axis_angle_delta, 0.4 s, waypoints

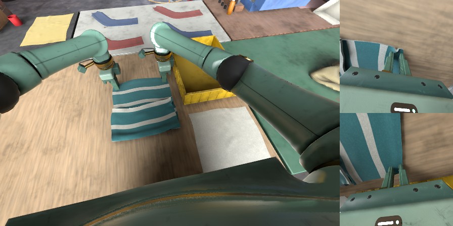R 621 -78 816, 0 1 -100, 100 0 0, 15. L 620 151 816, 0 0 -100, 100 -1 0, 15. Base. Camera 158 -13 1288, 48 -10 -87, -20 -98 0

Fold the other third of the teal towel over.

right position: -0.6 0.0 -0.4; rotation: -0.53 0.85 -0.03 0.7; gripper: 0.5
left position: -0.6 0.1 -0.3; rotation: 0.19 0.98 0.00 0.5; gripper: 0.6
base: 0.0 0.0 0.0
